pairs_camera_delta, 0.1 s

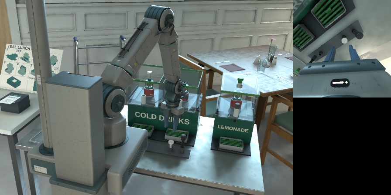R 119 146 1542, -4 90 42, 72 32 -62, 43. Base. Camera 1620, 3 -91 -42

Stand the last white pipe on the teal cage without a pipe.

position x=+5 y=+37 z=+9 rotation rx=+0.0 ry=+0.9 rz=+0.4 | base forward=+0 left=+0 turn_left=+0.0
